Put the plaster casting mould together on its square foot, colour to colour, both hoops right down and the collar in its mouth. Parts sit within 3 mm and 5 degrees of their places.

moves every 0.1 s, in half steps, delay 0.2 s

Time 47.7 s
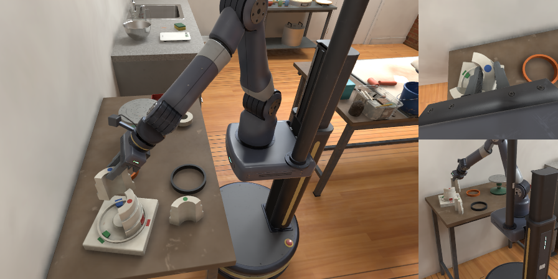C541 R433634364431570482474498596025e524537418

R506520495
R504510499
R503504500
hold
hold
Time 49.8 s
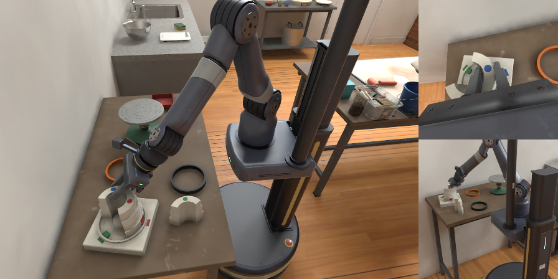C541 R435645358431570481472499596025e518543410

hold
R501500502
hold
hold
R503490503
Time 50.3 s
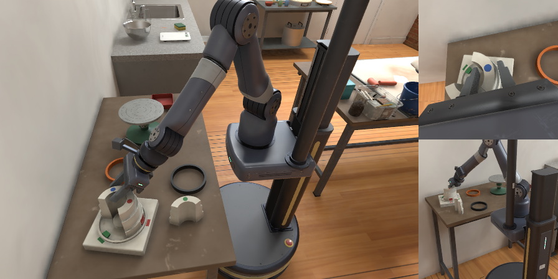C541 R435646358431570481472499596038e518543409

R503480503
R501468502
R504462502500502500504
R518464503500506500500
R534472502500510500500
R555478502500514500500
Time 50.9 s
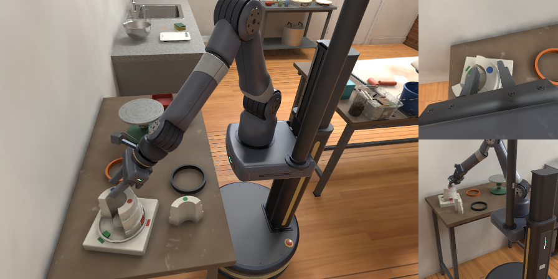C541 R436639358431570482474499596038e522540412

R575484504500520500500
R594488501498526501500
R603494500498528501500
R608500502500528500500
R606504503499530498500
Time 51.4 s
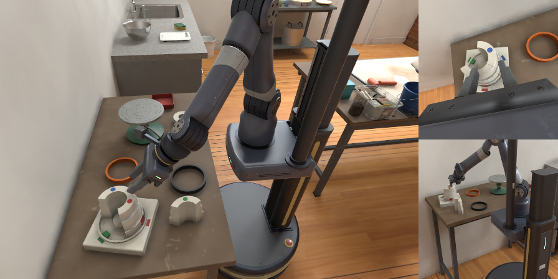C541 R452634357429570492489499599042e531537413

R596508504499528498500
R584510501500524500500
R565514502500518500500
R552514502500514500500
R537514502500510500500
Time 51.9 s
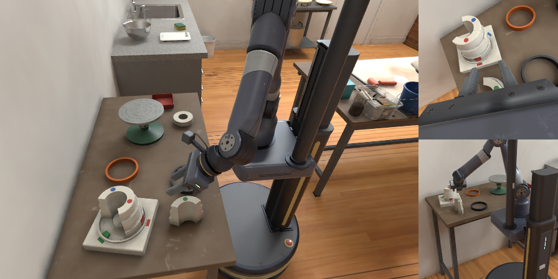C541 R479636357429570510514500599042e541536409

R525514502500506500500
R513514502499504498500
R505510503
R501504502
hold
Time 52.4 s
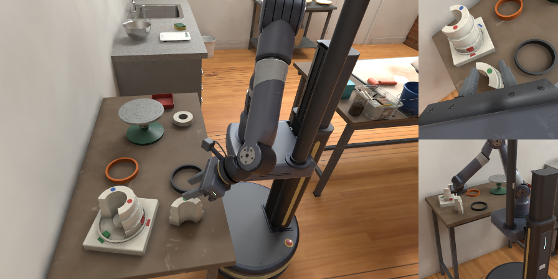C541 R488640357430570515522501598042e544538405

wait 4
R498500501
hold
hold
hold
R501508502
R500520500
R498536501
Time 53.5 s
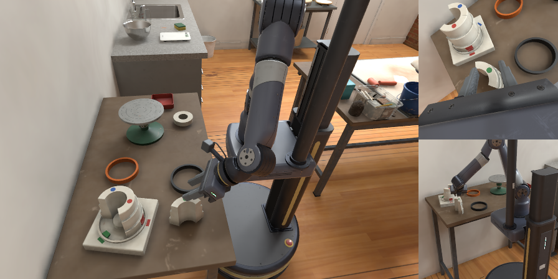C541 R488641356430570515522501597042e544538404

R500544503
R500542503
R501532502
R500520503
R500512503
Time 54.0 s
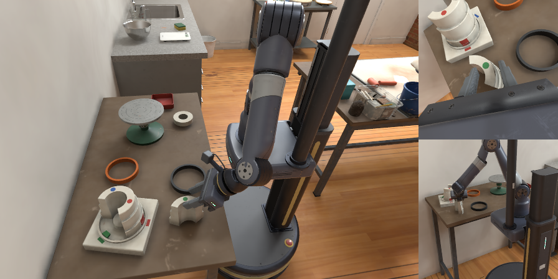C541 R488651356430570515522501597042e542542398

hold
hold
R500498500500500500460
R500498500500500500460
R501500502500500500460
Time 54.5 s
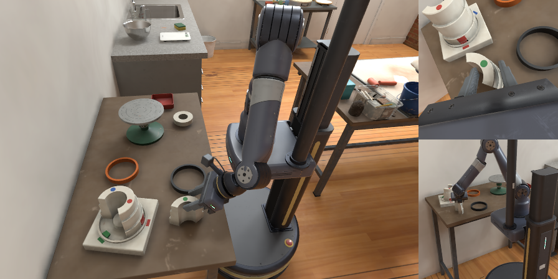C541 R488653356430570515522501597040e542543396

hold
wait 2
R500498503
R500490503
R500480503
R500466503
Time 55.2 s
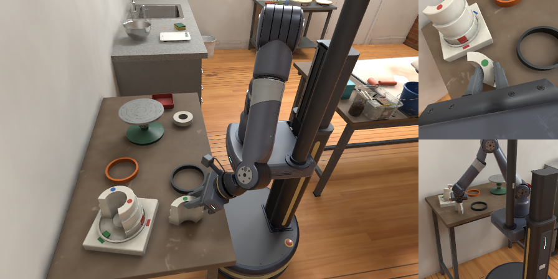C541 R488653356430570515522501598023e542543396

R501456502
R500458500
R500466500
R500478503
R500486503
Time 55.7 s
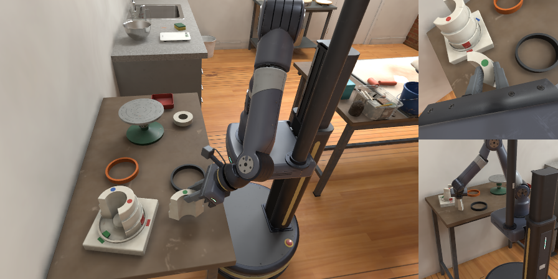C541 R488645356431570515522501597023e543540401

hold
hold
hold
R497490500498498501500
R492482497494494502500
R483474493489486502500
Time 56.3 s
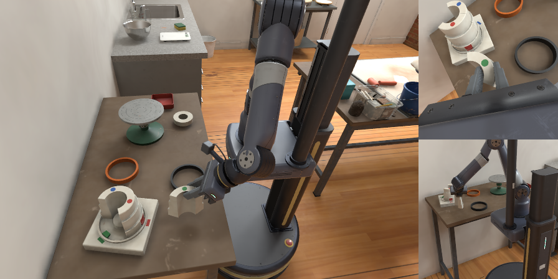C541 R488642356430570515522501597023e543539403

R474468488486476502500
R461460483483466502500
R452454478480458504500
R444450475480454507500
R442448473484450509500
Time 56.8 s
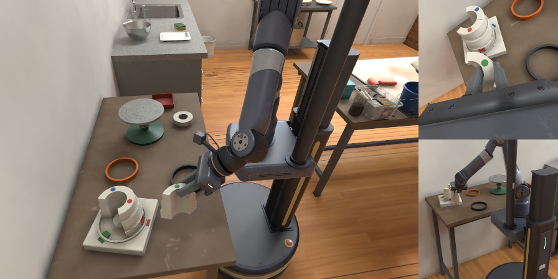C541 R482635353429570495505511599023e543534413

R442450473488450511500
R441452475489448512500
R442456476491448514500
R442458476493448517500
R443460478498446515500
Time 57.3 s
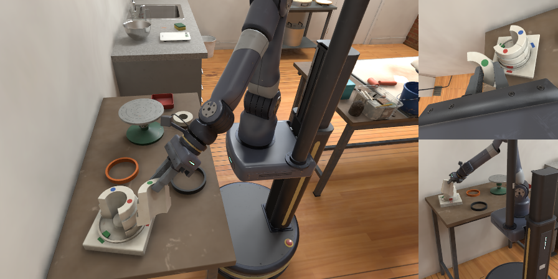C541 R467622346436561454458523588023e541531426

R443464481499444517500
R445468482502444517500
R447472482503444519500
R451480484506442519500
R454486487507442518500
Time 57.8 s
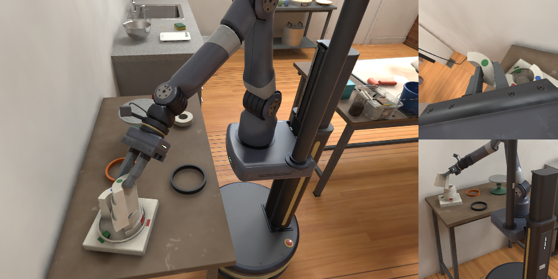C541 R451613340460553425417515555023e530533426

R457494490509440519500
R459502493510440518500
R462514496512442516500
R465524499513444515500
R469540501515446514500
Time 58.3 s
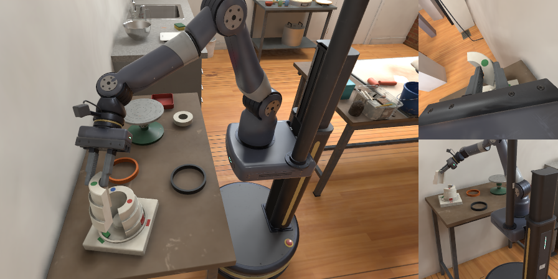C541 R438612337496557418400497502023e509543421

R474552507514454509500
R485566510513464502500
R495570512512476495500
R503566513509486492500
R505556512505496493500
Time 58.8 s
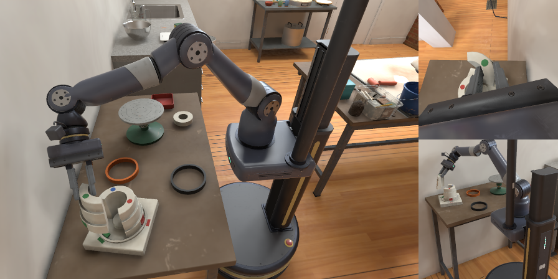C541 R430627339528570434411493454023e487566412

R508542512502500496500
R508530512
R505518509
R504510507500500500500
hold
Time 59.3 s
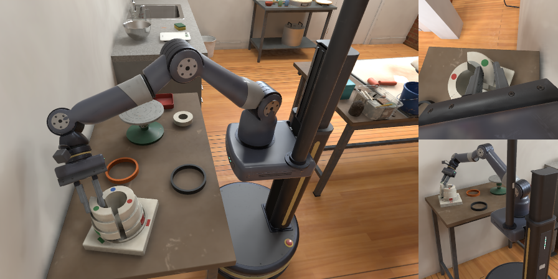C541 R431640341534571438413499451023e484570411

hold
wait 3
R504496502
hold
hold
hold
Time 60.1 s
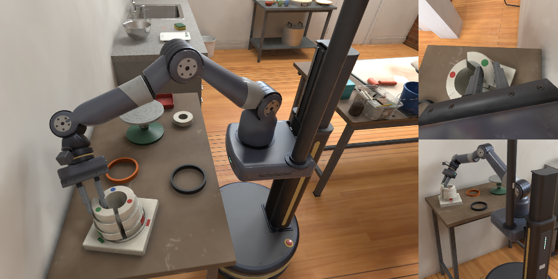C541 R432642342534571438413499451023e484570411

R505502509
R508508515
R506510513
R504512510
R504512507
R503508503
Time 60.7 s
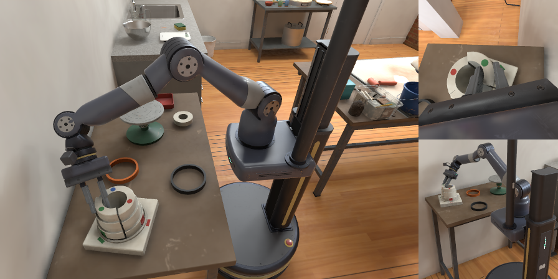C541 R433643343534571438413499451023e484569412

hold
hold
R501500504
hold
R501500504500500500515
hold
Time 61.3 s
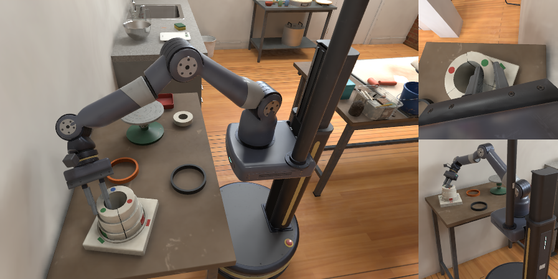C541 R433646344534571438413499451023e484569412

R503502503
hold
R503496500
R503486503
R503474503
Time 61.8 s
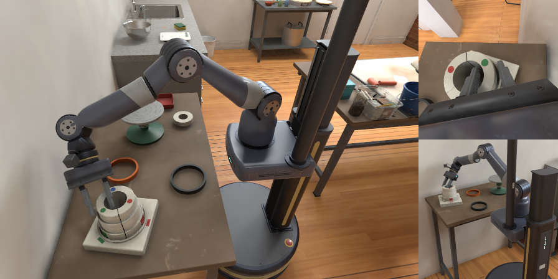C541 R433646344534571438413499451038e484570412

R503458503
R505446506500502500490
R513446518500508500500
R523454533500514500500
R535472552499520498500
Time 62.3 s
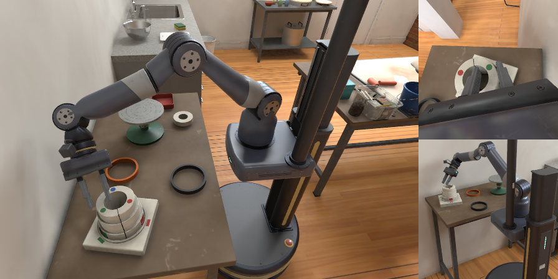C541 R434637345533571438412499452029e486566413

R545488567499528498500
R553506579500534500500
R557518583500534500500
R557528586500536500500
R557536586500536500500
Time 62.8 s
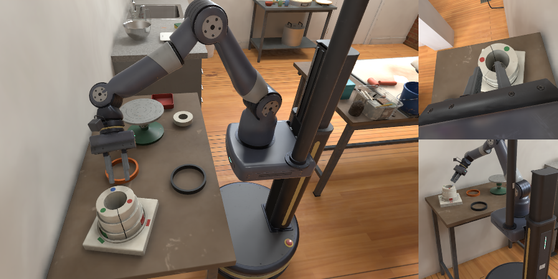C541 R445633360517570431403499475028e500548424

R558542585502534499500
R557546583500534497500
R555548582499534498500
R551550580500532500500
R545548570502528499500
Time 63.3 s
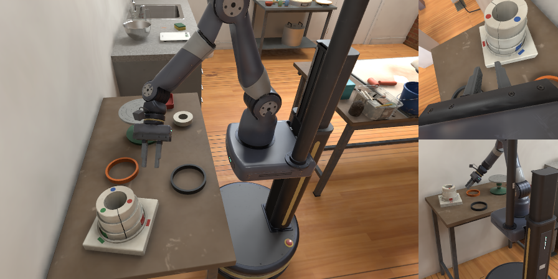C541 R460644383493569428400499509028e515537435

R541546562502526499500
R534540548502520499500
R526536539502514499500
R518528527500510500500
R512522516500508500500
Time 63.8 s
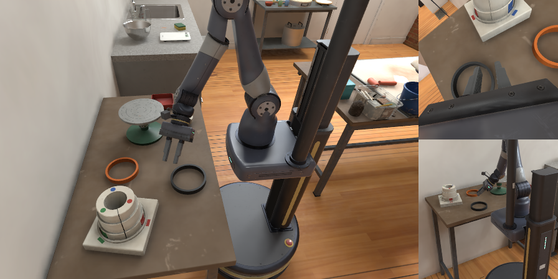C541 R471656399477569432405500532028e516536441

R506516510
R502510506
hold
hold
hold
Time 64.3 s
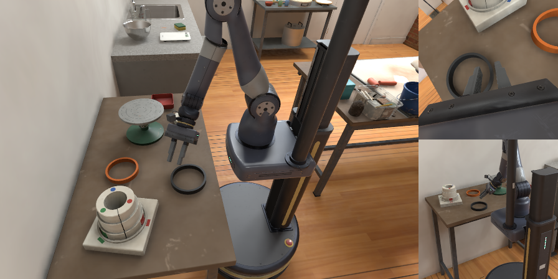C541 R473661402474569433407500536028e511538442

hold
hold
R502502499
hold
R500500500
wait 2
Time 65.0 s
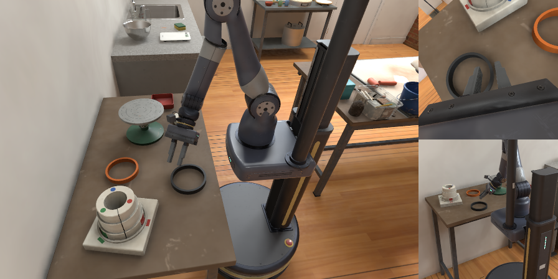C541 R473661402474569433407500536028e511539442

R499506496
R496514490
R494526487
R494534487
R496534490
R500528497
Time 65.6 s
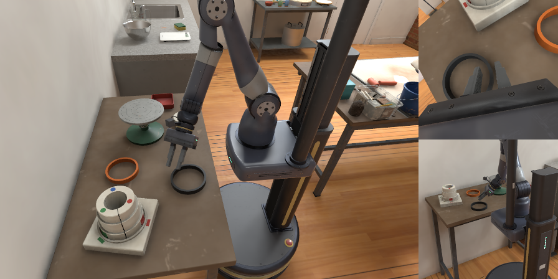C541 R472665400474569433407500536028e507541440

R501518502
R501510502
hold
hold
R501498502500500500472
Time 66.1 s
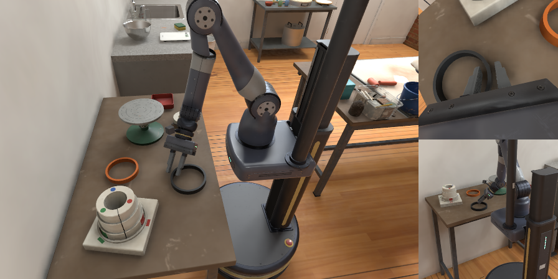C541 R472671399474569433407500536028e499547439

hold
hold
hold
R500500500
hold
R500498500
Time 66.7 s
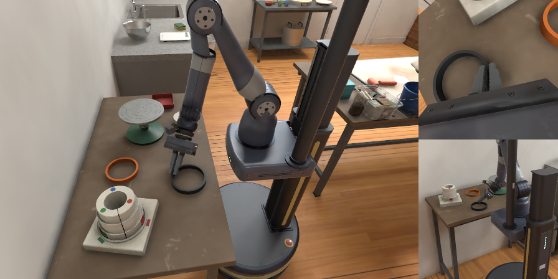C541 R472671399474569433407500536007e499546439

R501492502
R501482502
R501472502
R501464502
R501466502
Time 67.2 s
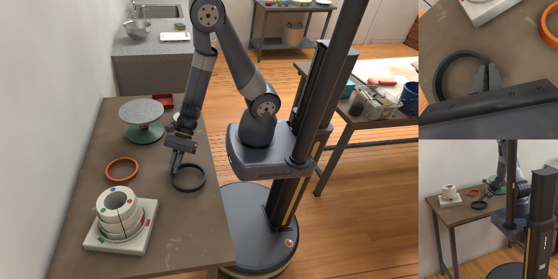C541 R472668399474569433407499536007e501545439

R501472502
R500482500
R500488500
hold
hold
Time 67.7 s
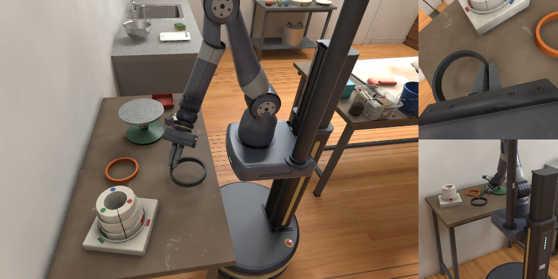C541 R472661399474569433407500536007e510539440

hold
R500488500
R499472498
R491452489500502500500
R479436479
R459424459498502501500
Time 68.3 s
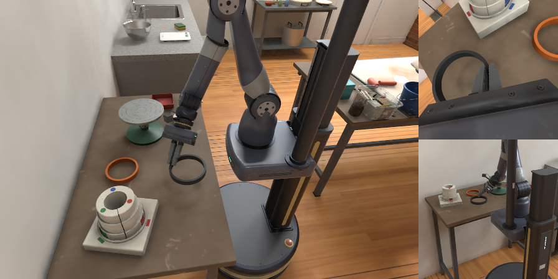C541 R471657398474569433407500536007e514537440

R440422444497504500500
R424426428499506498500
R417438421499506498500
R412450415499508498500
R411460416497508500500
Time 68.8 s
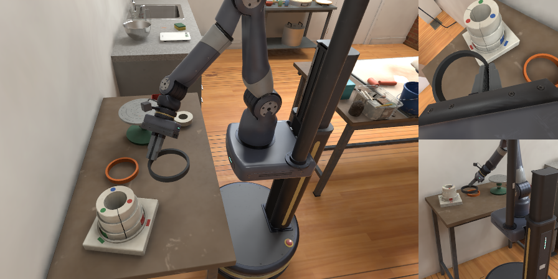C541 R456638384472570434408500539007e526533437

R413472419498508501500
R420486424500506500500
R433500436499506498500
R448512453
R465522469
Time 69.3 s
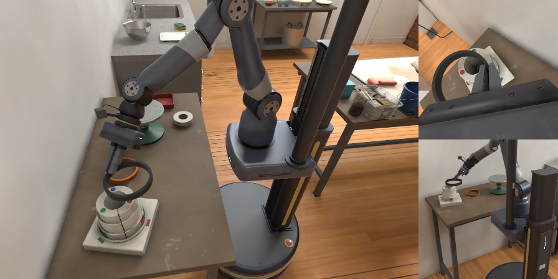C541 R433630362468570436411500545007e516538428

R480524483498502501500
R492518494
R500512500
hold
hold
